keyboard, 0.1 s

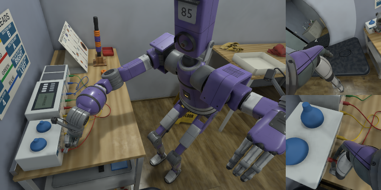R -294 710 408, -25 76 -61, -16 59 79, 2, tips 17 35 106, 18 57 108, 6 45 62, -11 44 55. L 280 352 218, 0 100 0, 78 0 62, 96, tips 15 12 123, 21 -106 124, 4 -106 125, -13 -107 122. Base. Camera 1517, 5 64 76, 100 -8 0

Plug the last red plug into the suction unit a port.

R> x1 thumb 0 -1 1 index -1 2 2
